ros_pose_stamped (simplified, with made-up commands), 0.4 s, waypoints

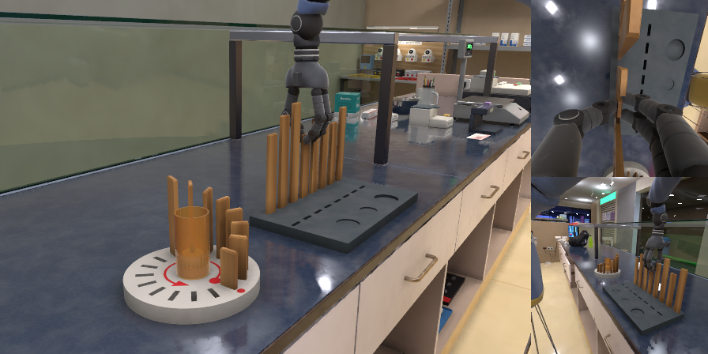R 706 -228 187, -4 1 -100, -99 12 4, 3, tips 0 -14 176, 15 12 178, -15 12 178. Base. Camera 222 863 423, 46 -84 -28, -87 -49 2
pose: {position: {x: 0.7061, y: -0.2275, z: 0.1870}, orientation: {x: 0.663, y: -0.748, z: -0.019, w: 0.013}}
gripper: {position: 0.0027}
thumb: {thumb_x: 0.0000, thumb_y: -0.0135, thumb_z: 0.1759}
index: {index_x: 0.0152, index_y: 0.0119, index_z: 0.1776}
middle: {middle_x: -0.0152, middle_y: 0.0115, middle_z: 0.1779}
base: {forward: 0.0000, left: 0.0000, turn_left: 0.000}

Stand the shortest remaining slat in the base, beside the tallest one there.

pose: {position: {x: 0.7057, y: -0.2274, z: 0.2048}, orientation: {x: 0.663, y: -0.748, z: -0.019, w: 0.013}}
gripper: {position: 0.0000}
thumb: {thumb_x: 0.0000, thumb_y: 0.0047, thumb_z: 0.1678}
index: {index_x: 0.0152, index_y: -0.0022, index_z: 0.1716}
middle: {middle_x: -0.0152, middle_y: -0.0027, middle_z: 0.1715}
base: {forward: 0.0000, left: -0.0001, turn_left: 0.000}
